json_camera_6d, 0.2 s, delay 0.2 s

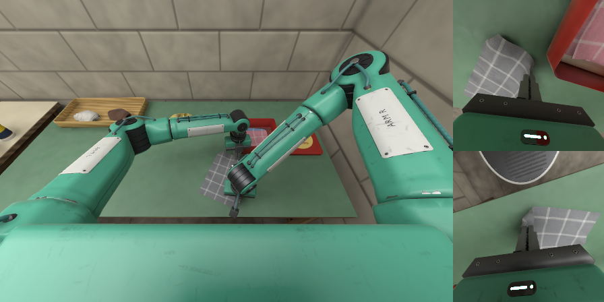R 49 185 627, 0 50 86, -99 -9 6, 3. L 51 28 738, 2 69 73, 99 -12 9, 2. Base. Head 0 54. Camera 664, 0 -58 -81
{"right": {"position": [0.049, 0.185, 0.627], "rotation": [-0.109, 0.859, -0.500, -0.994, -0.091, 0.059], "gripper": 0.003}, "left": {"position": [0.051, 0.028, 0.738], "rotation": [-0.144, -0.716, 0.683, 0.989, -0.115, 0.088], "gripper": 0.002}, "base": [0.000, 0.000, 0.000], "head": [0.002, 0.949]}

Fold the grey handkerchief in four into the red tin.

{"right": {"position": [0.063, 0.194, 0.636], "rotation": [-0.108, 0.858, -0.502, -0.994, -0.090, 0.059], "gripper": 0.005}, "left": {"position": [0.064, 0.036, 0.746], "rotation": [-0.144, -0.719, 0.680, 0.989, -0.117, 0.086], "gripper": 0.005}, "base": [0.000, 0.000, 0.000], "head": [0.003, 0.948]}
